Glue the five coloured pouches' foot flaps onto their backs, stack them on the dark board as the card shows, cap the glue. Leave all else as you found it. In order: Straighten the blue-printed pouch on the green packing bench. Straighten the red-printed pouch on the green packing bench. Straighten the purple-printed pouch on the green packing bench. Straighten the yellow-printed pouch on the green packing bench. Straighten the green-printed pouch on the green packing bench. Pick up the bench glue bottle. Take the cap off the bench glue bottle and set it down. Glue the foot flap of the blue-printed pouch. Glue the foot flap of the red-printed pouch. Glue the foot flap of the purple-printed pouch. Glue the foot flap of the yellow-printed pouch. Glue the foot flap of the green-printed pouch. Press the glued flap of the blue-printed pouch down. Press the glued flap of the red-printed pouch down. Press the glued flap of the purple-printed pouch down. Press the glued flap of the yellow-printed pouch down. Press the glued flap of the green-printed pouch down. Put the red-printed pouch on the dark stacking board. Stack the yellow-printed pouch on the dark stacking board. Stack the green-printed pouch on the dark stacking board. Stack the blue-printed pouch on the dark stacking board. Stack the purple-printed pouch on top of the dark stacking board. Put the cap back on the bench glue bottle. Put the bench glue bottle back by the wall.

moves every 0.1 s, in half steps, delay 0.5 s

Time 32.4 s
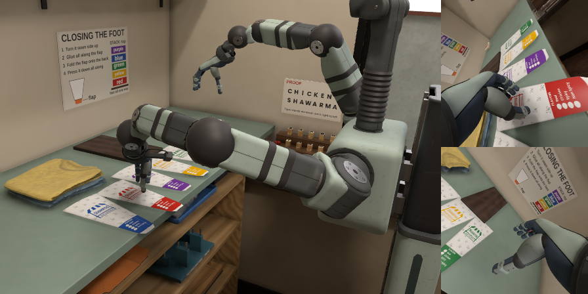C520 R491573587500600500409500541079t513494604i518586605m503586605r490586602e574525540 L457620498500600502501502400036t513487604i517438605m503438605r489438602e502560422

L502504500t500497500i500501500
L503528494500504500500t500500501i500498501m500499501
L505550488498506502500
L505546492
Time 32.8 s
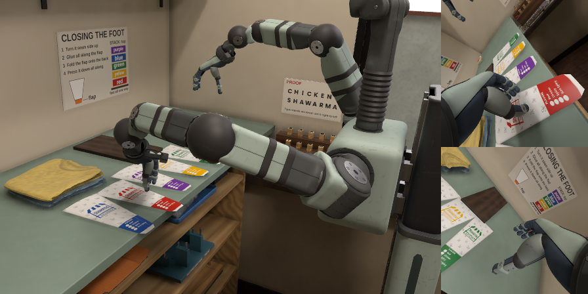C520 R491573587500600500409500541079t513494604i518586605m503586605r490586602e574525540 L460620497500600502484502401029t513482604i517441605m503441605r489441602e502559423

L506528497500502500500
L519510494e499514486
L533510487500498500500
L540510482500496498500t502500500
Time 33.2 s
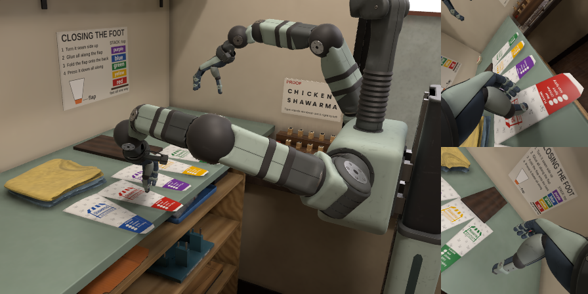C520 R491573587500600500409500541079t513494604i518586605m503586605r490586602e574525540 L460622496501600502483502401026t513480604i517442605m503441605r489441602e502560423

L540508482500496498500t505501500
L529508487t506501500
Li501501499m500501499
Lt506501500
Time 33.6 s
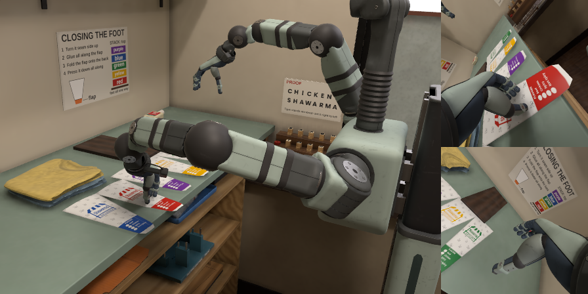C520 R491573587500600500409500541079t513494604i518586605m503586605r490586602e574525540 L461628495500600502481502402027t510480605i517441606m503441606r489441602e501563421

hold
L504508498t506502501
L504502500498498498500t504500500r500502500
L502496500t502496500i499502500m500501500r500505500
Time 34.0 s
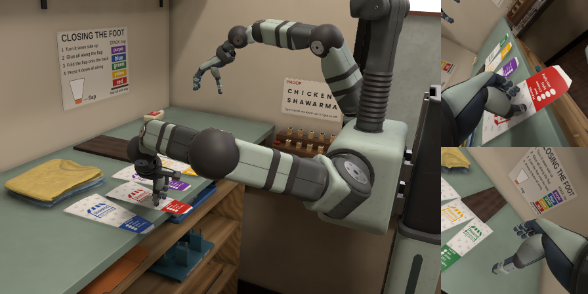C520 R491573587500600500409500541079t513494604i518586605m503586605r490586602e574526540 L468628492499600502483502401026t510479604i517440606m503441606r489441602e504563414

L505484490510498497500
L512470477526498496500
L519472468534498497500m500501500r500502500
L523484466537496495500t499504501i500498501m500499501r500495500
